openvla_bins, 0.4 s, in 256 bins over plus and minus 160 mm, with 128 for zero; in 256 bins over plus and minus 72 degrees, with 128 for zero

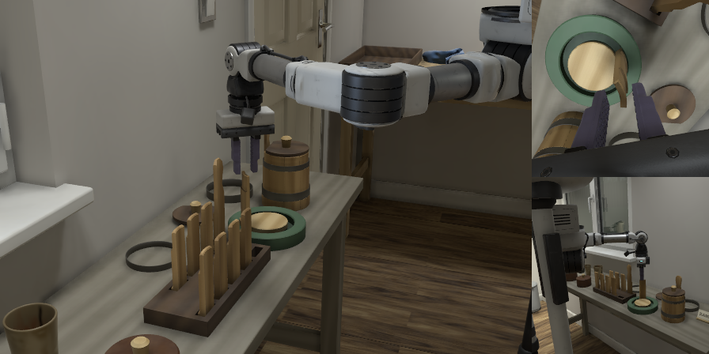R -42 -21 1343, -1 93 36, -95 11 -30, 26. Base. Camera 613, 0 -94 -35

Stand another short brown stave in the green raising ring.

142 136 77 128 151 137 60 128 128 128
